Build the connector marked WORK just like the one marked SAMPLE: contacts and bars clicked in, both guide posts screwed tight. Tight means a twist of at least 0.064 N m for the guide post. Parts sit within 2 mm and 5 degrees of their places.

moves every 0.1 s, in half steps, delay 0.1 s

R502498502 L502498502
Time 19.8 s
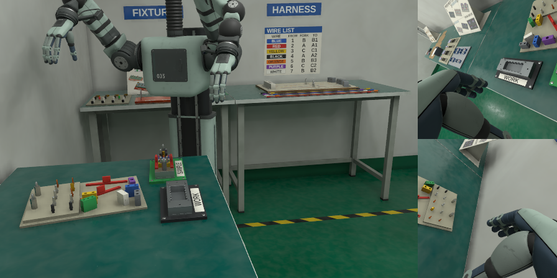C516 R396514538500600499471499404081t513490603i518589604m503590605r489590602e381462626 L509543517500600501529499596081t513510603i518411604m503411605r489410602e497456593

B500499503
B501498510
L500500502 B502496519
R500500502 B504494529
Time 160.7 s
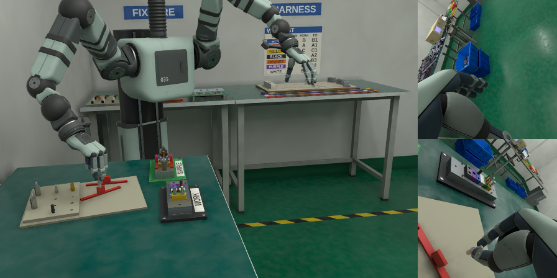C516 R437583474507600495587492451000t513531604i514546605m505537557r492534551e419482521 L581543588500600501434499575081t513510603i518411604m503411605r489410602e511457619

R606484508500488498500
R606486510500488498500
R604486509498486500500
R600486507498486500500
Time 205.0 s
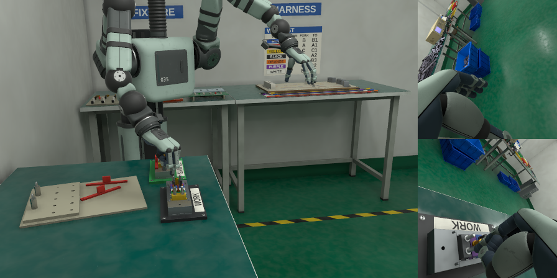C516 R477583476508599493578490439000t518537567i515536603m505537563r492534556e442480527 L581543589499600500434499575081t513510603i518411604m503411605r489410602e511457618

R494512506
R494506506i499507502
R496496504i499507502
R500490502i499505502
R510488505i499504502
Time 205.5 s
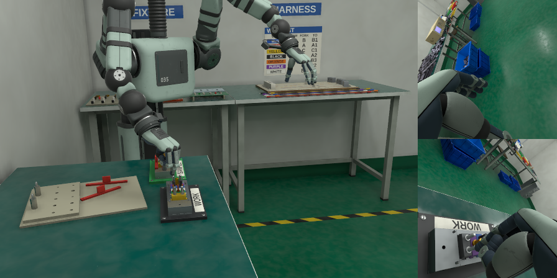C516 R477582476507600494578491439000t518537567i514540604m505537563r492534556e441479527 L581543588499600501434499575081t513510603i518411604m503411605r489410602e511457619

R518490507i500498500
R520494505
R518500503i501497499
R510504503
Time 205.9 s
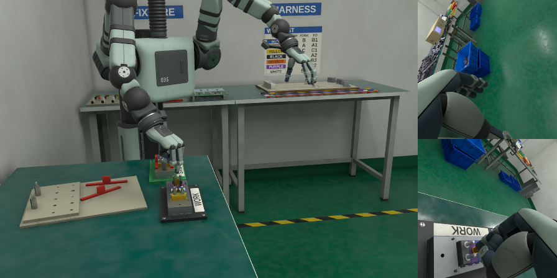C516 R480581477507600494579491439000t518537567i514542605m505537563r492534556e443478529 L581542588499600500434499575081t513510603i518411604m503411605r489410602e510457619

R502506502i500499500
R498506502
R498506504
R498510504
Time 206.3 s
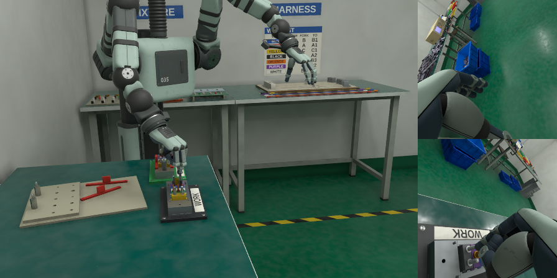C516 R481582477507600494578491439000t518537567i514541605m505537563r492534556e444479529 L581543588499600501434499575081t513510603i518411604m503411605r489410602e510457619

R498514502
R498518502
R496520502
R496520504
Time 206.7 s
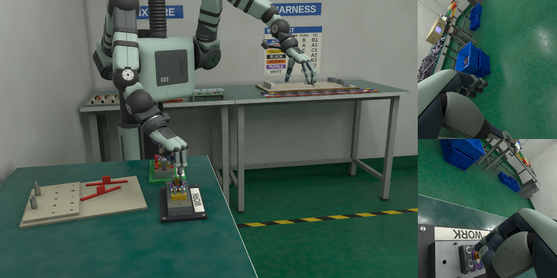C516 R482583477507599493578490439000t518537567i515538604m505537563r492534556e444480528 L581542589499600500434499575081t513510603i518411604m503411605r489410602e510457619

Ri499503501
Ri499504501
hold
R494518504
R494512504i499506502
R494504504i499507502
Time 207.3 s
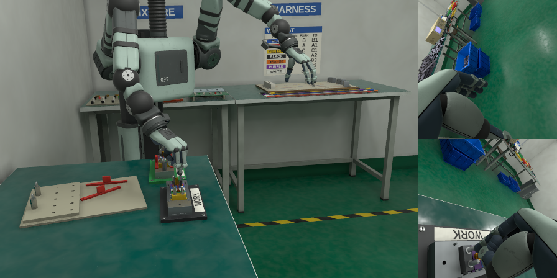C516 R482583477508599493578490439000t518537567i515538604m505537563r492534556e444480528 L581543589499600500434499575081t513510603i518411604m503411605r489410602e511457618

R494496504i499505502
R496490500i499505501
R494488492
R491490485i500499500
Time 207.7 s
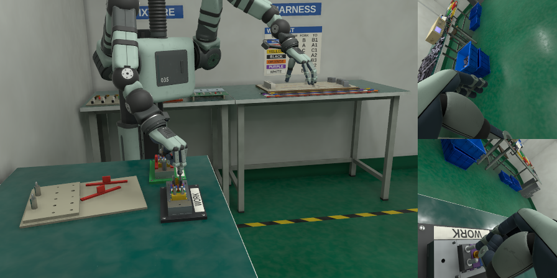C516 R481582476507600494579491439000t518537567i514543605m505537563r492534556e444479529 L581543588499600501434499575081t513510603i518411604m503411605r489410602e510457619

R489496485i500499500
R493500488i500498500
R496506492i500498499
R498508498
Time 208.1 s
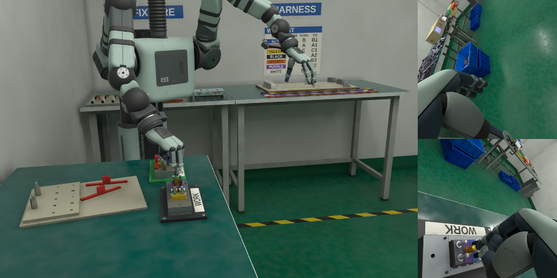C516 R479581473507600494579491439000t518537567i514542605m505537563r492534556e442479527 L581542588499600501434499575081t513510603i518411604m503411605r489410602e510457619

R500508502
R500508504
R500508502i500501501
R498512502
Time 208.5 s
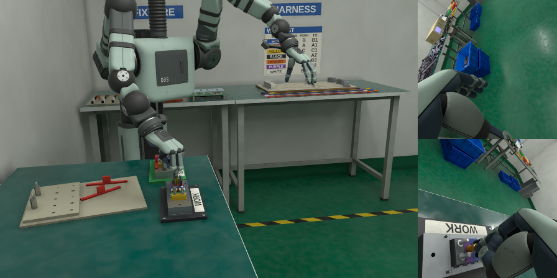C516 R479583473507600493578491439000t518537567i515538604m505537563r492534556e443481526 L581542588499600500434499575081t513510603i518411604m503411605r489410602e510457619

R498516502502500500500
R496520504i499503501
R496520504i499503501
R494520504i499504502
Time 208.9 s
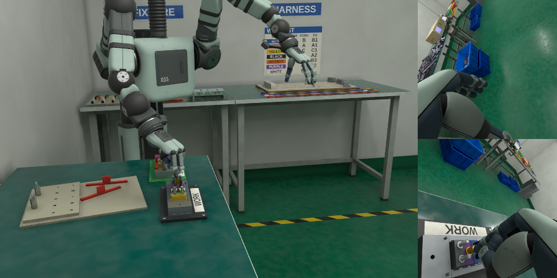C516 R480583472508599493579490439000t518537567i515536603m505537563r492534556e442482526 L581542589499600500434499575081t513510603i518411604m503411605r489410602e511457619

Ri499505502
Ri499507503
hold
R494520504i499508503
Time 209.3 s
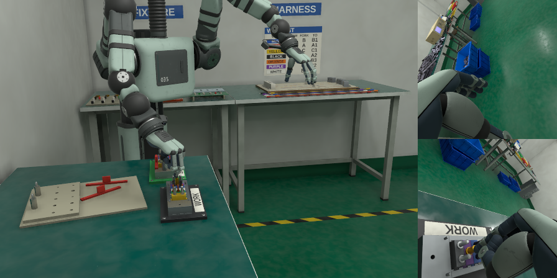C516 R480583472508599493579490439000t518537567i515536603m505537563r492534556e442482526 L581543589499600500434499575081t513510603i518411604m503411605r489410602e511457618

R494524504i498509503
R494528504i498511503
R494528504
hold
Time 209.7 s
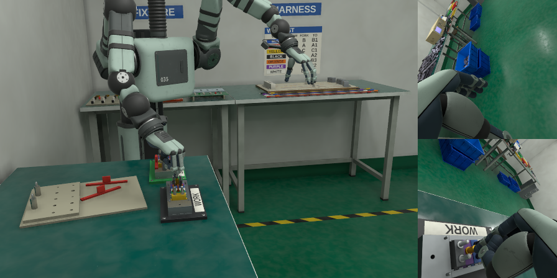C516 R480583472508599493578489439000t518537567i515536603m505537563r492534556e442482525 L581542589499600500434499575081t513510603i518411604m503411605r489410602e511457618

Ri498512503
Ri498513504
R496526504i497514504
R494518504
R494510504i498513504
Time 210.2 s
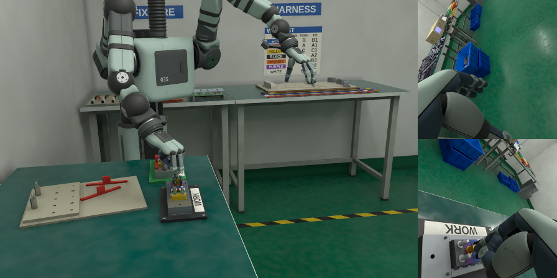C516 R480583472508599493578489439000t518537567i515537603m505537563r492534556e442482525 L581543589499600500434499575081t513510603i518411604m503411605r489410602e511457618

R496500504i498513503
R496490500i498512503
R494488492i498513503
R491488485i500498500
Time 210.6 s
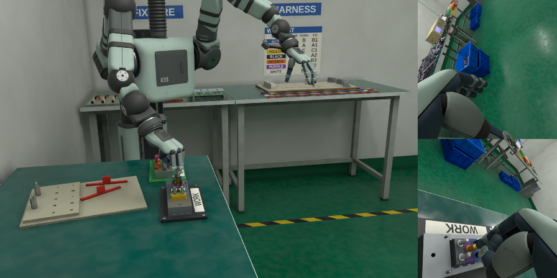C516 R479583472507600494579491439000t518537567i513548606m505537563r492534556e442481526 L581543588499600501434499575081t513510603i518411604m503411605r489410602e511457619

R489494485i501491498
R493500488
R496506494i501493498
R498508500
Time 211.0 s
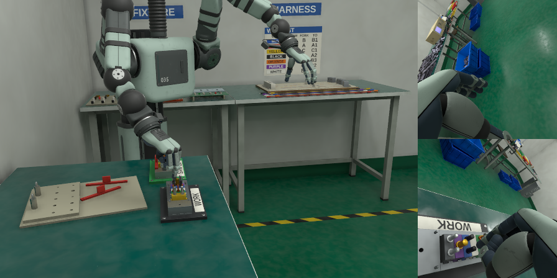C516 R478582469507600494579491439000t518537567i514543605m505537563r492534556e441482525 L581542588500600500434499575081t513510603i518411604m503411605r489410602e510457619

R500508502
R500508502
R498512504
R498518504
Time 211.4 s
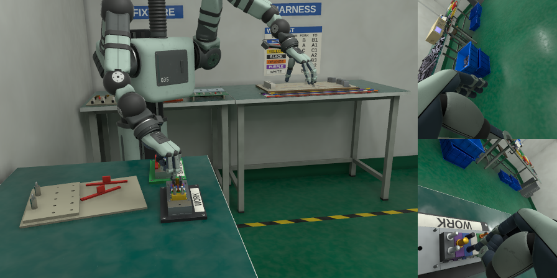C516 R478583468507600494579491439000t518537567i515539604m505537563r492534556e441483524 L581542588499600500434499575081t513510603i518411604m503411605r489410602e510457619

R498524504
R496530504
R496532504
R494530506
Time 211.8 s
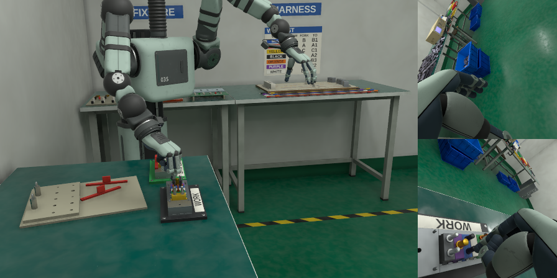C516 R478583468509599493578489439000t518537567i515536603m505537563r492534556e441484524 L581542589499600500434499575081t513510603i518411604m503411605r489410602e511457618

Ri499506502
Ri499507503
Ri499508503
R492530508i498509503
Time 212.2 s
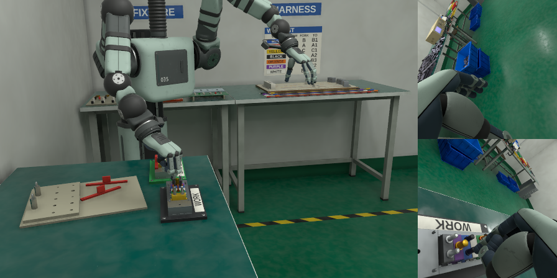C516 R479583468508599493578489439000t518537567i516535602m505537563r492534556e441484524 L581543589499600500434499575081t513510603i518411604m503411605r489410602e511457618

R492534508
R494536506i498510503
R494536506i498511503
Ri498511503
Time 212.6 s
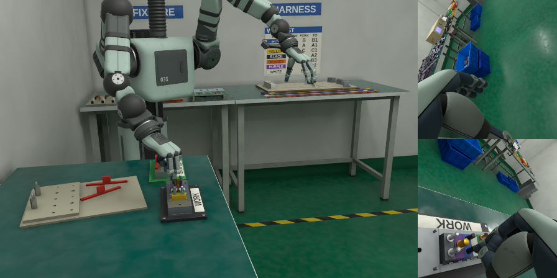C516 R478584468508599492578489439000t518536568i515536603m505537563r492534556e441484523 L581542589499600500434500575081t513510603i518411604m503411605r489410602e511457618

Ri498512503
Ri498513503
hold
R494524506i498513504
R496512506i498514504
R498500504i498511503
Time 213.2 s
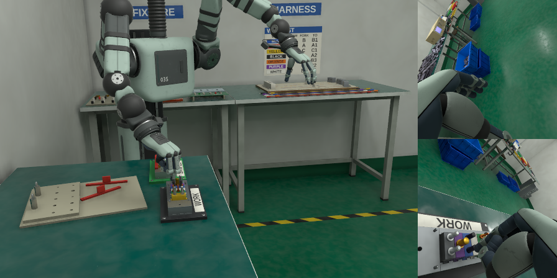C516 R478583468508599493578490439000t518537567i515539604m505537563r492534556e441484524 L581543589499600500434499575081t513510603i518411604m503411605r489410602e511457618

R500490504i498511503
R510488505
R518488507i500497499
R520494509i501496499
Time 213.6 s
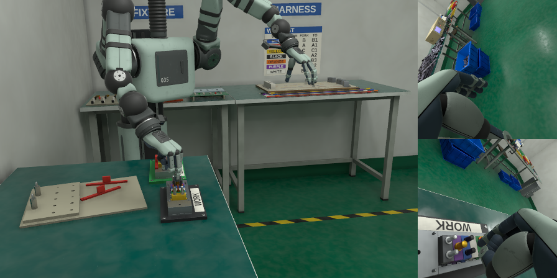C516 R479582469507600494578491439000t518537567i513549607m505537563r492534556e441482525 L581543588499600501434499575081t513510603i518411604m503411605r489410602e510457619

R516500505
R510504503i501496499
R504506500
R500506502i500496499
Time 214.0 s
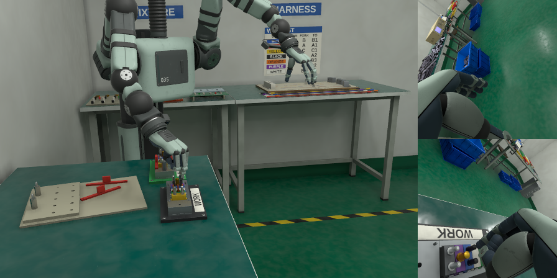C516 R482582469507600494578491439000t518537567i514544606m505537563r492534556e443482526 L581542588499600501434499575081t513510603i518411604m503411605r489410602e510457619

R498508502
R498514504
R498522504i500498500
R496528504
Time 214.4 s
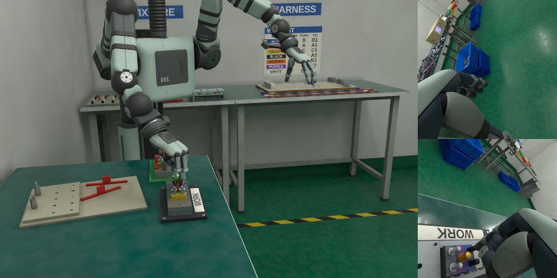C516 R483584469508599493578490439000t518537567i514540604m505537563r492534556e443484525 L581542589499600500434499575081t513510603i518411604m503411605r489410602e510457619

R494534504
hold
R492532506
R490532507
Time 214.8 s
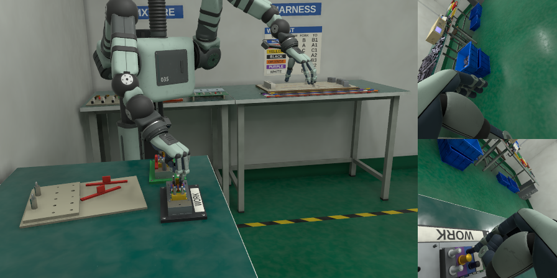C516 R483584469509599492578488439000t518537567i515538604m505537563r492534556e444485524 L581542589499600500434499575081t513510603i518411604m503411605r489410602e511457618

R490532507
R490530507i499503501
R490520507
R490508507i499504501
R490494505i499504501
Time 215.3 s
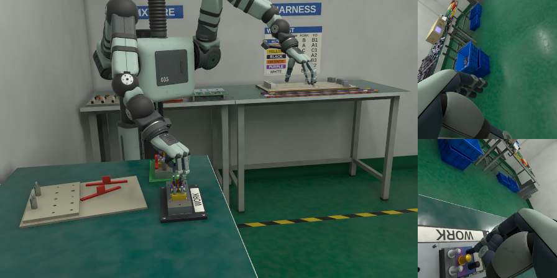C516 R483584469508599493578489439000t518537567i515538604m505537563r492534556e444485524 L581543589499600500434499575081t513510603i518411604m503411605r489410602e511457618

R494482502i499505502
R499480486i500500501
R503486474
R506496470i501497499
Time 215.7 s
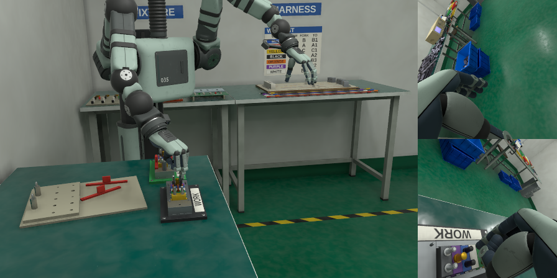C516 R482581468507600494578491439000t518537567i514544606m505537563r492534556e443483525 L581543588499600501434499575081t513510603i518411604m503411605r489410602e510457619

R505502472i500498499
R503504484
R500506496i500499500
R500504502
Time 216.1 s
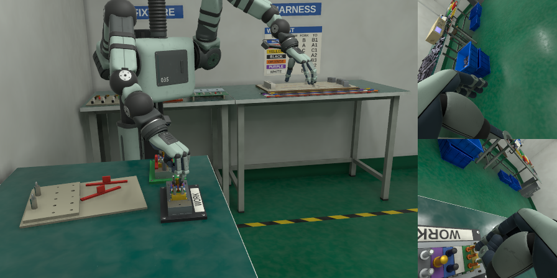C516 R483582462507600495578491439000t518537567i514540604m505537563r492534556e443486523 L581542588499600501434499575081t513510603i518411604m503411605r489410602e510457619

R500506502i500502501
R500512502i499500500
R498518504i500501500
R496524504
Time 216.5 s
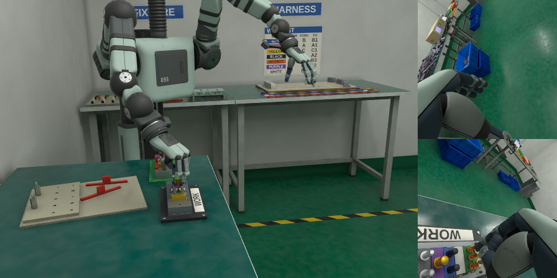C516 R484583462508600494578490439000t518537567i515539604m505537563r492534556e443487522 L581542589499600500434499575081t513510603i518411604m503411605r489410602e510457619

R496528504
R496528504i499505502
hold
hold
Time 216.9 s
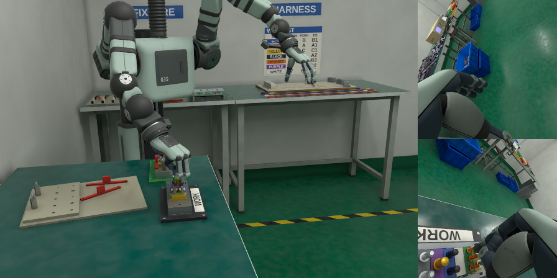C516 R484583461508599493578489439000t518536568i515537603m505537563r492534556e443488522 L581542589499600500434499575081t513510603i518411604m503411605r489410602e511457618

hold
R494520506i499504502
R494510506i499505502
R494500506i499506502
R492490506i499507502
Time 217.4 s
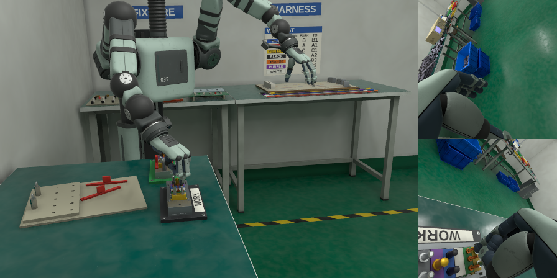C516 R484583461508599493578490439000t518537567i515537604m505537563r492534556e443488522 L581543588499600500434499575081t513510603i518411604m503411605r489410602e511457618

R490486503
R488488501i500501500
R486494501i500499500
R488500501
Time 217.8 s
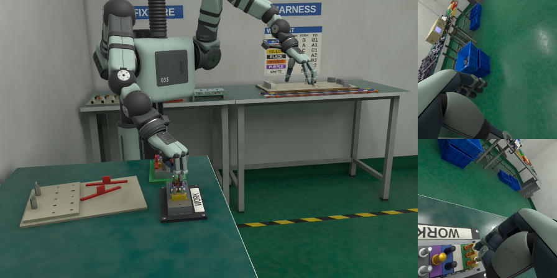C516 R482581462507600494578491439000t518537567i514541605m505537563r492534556e442486523 L581542588499600501434499575081t513510603i518411604m503411605r489410602e510457619

R494504502
R498508502
R500508502
R498506502
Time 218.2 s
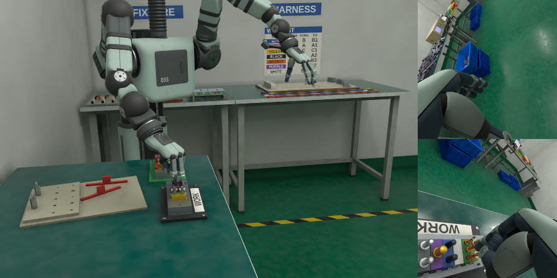C516 R481582461507600494578491439000t518537567i514540605m505537563r492534556e441486522 L581542588499600501434499575081t513510603i518411604m503411605r489410602e510457619

R498510504
R498516504
R498522504
R498526504
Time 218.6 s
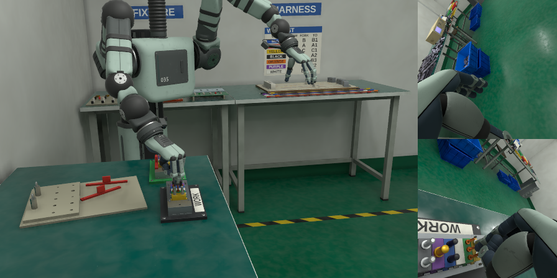C516 R481583461508599493578490439000t518537567i515539604m505537563r492534556e441487522 L581542589499600500434499575081t513510603i518411604m503411605r489410602e510457619

R498526504
Ri499503501
R494526506i499505502
hold
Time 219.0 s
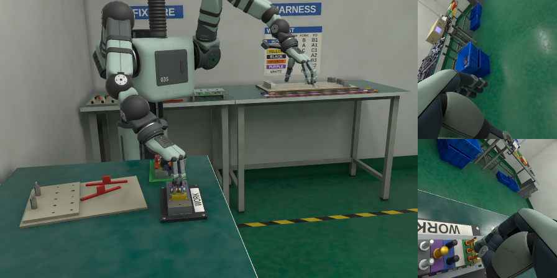C516 R481583461508599493578489439000t518537567i515537603m505537563r492534556e441488521 L581542589499600500434499575081t513510603i518411604m503411605r489410602e511457618

R494524508i499506502
R494516508
R494506506i499506502
R496496504i499506502
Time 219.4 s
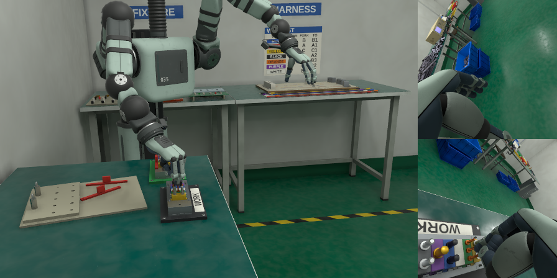C516 R481583461508599493578490439000t518537567i515538604m505537563r492534556e441488522 L581543589499600500434499575081t513510603i518411604m503411605r489410602e511457618

R496486504i499506502
R492484504
R488488503i500501500
R486496501i501497499
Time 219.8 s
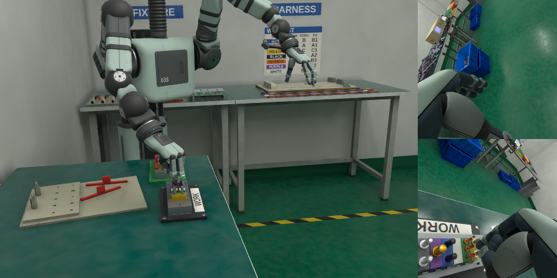C516 R480581461507600494578491439000t518537567i514544606m505537563r492534556e441486523 L581543588499600501434499575081t513510603i518411604m503411605r489410602e510457619

R488500499i501496499
R494504500
R498506502
R500506504
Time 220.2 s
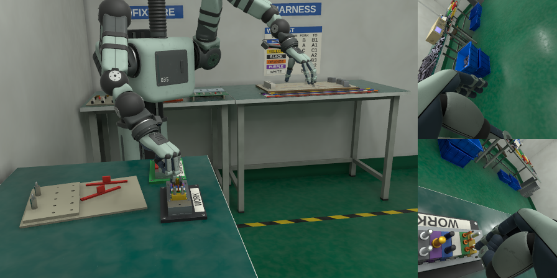C516 R478582461507600494578491439000t518537567i515541605m505537563r492534556e439486522 L581542588499600501434499575081t513510603i518411604m503411605r489410602e510457619

R500506504
R500510502
R500516502
R500522504
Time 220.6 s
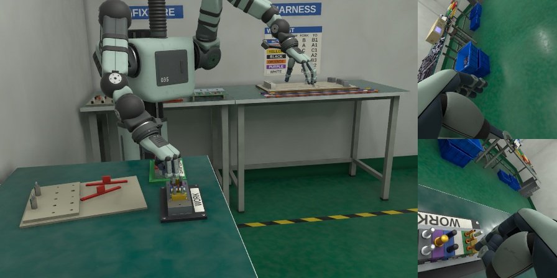C516 R478583461507600494578491439000t518537567i515540605m505537563r492534556e440487522 L581542588499600500434499575081t513510603i518411604m503411605r489410602e510457619

R502520504i499501500
Ri499502501
Ri499504501
Ri499505502
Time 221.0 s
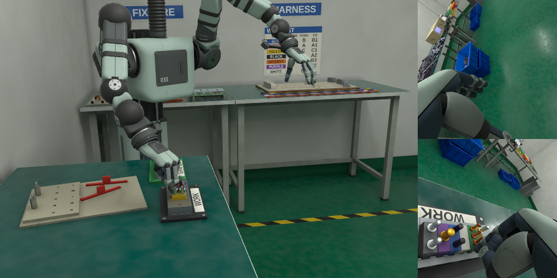C516 R477587461507600494578491438000t518537567i515536603m505537563r492534556e440489520 L581542588500600501434499575081t513510603i518411604m503411605r489410602e510457619

Ri499506502
hold
Ri499505502
hold
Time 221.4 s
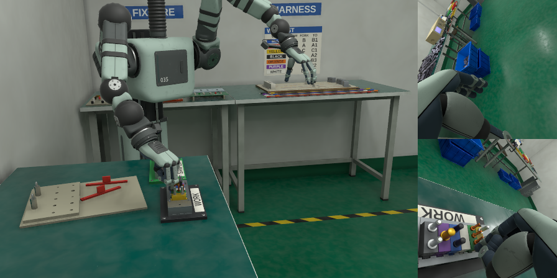C516 R477587461507600494578491438000t518537567i515538604m505537563r492534556e440489520 L581542588500600501434499575081t513510603i518411604m503411605r489410602e510457619

R504496504
R506488502i498506502
R506480502i498507502
R504474502i499505501
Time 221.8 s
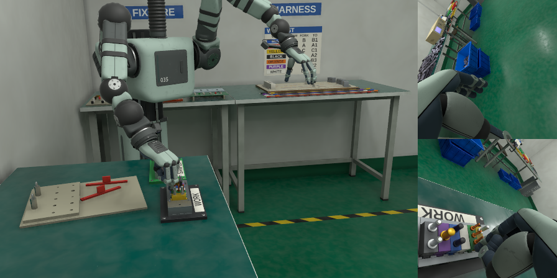C516 R477585461507600494578491439000t518537567i514540605m505537563r492534556e440488521 L581542588499600501434499575081t513510603i518411604m503411605r489410602e510457619

R502476504i499503501
R500480504i499501500
R500486504
R500494502i500498499
